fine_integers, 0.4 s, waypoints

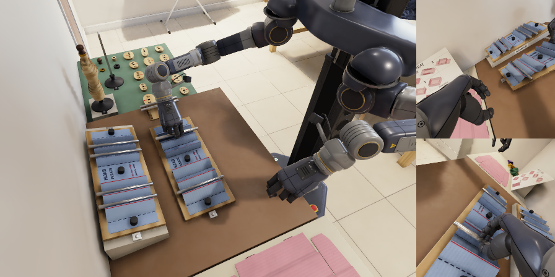R 546 -108 51, 0 0 -100, 0 100 0, 7, tips 16 34 124, 24 57 125, 7 57 126, -10 42 56, -22 42 51. L 383 312 169, 8 -17 -98, -100 0 -8, 27, tips 15 -26 124, 23 -68 125, 7 -68 125, -10 -40 66, -21 -39 60. Base. Camera 706 585 790, -26 -62 -74, -92 39 -1
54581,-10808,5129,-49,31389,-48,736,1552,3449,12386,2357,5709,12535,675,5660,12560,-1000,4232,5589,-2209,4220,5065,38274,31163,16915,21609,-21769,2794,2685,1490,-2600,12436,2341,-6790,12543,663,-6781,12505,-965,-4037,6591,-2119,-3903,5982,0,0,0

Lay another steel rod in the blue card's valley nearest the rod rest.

54575,-10796,5186,-52,31390,-51,1398,1548,3086,12319,2378,6141,12520,682,6074,12556,-1000,4132,5589,-2144,4136,5100,38272,31154,16919,21609,-21769,2787,2709,1503,-2650,12443,2337,-6785,12545,661,-6786,12502,-966,-4038,6604,-2062,-3886,5913,-12,-16,1
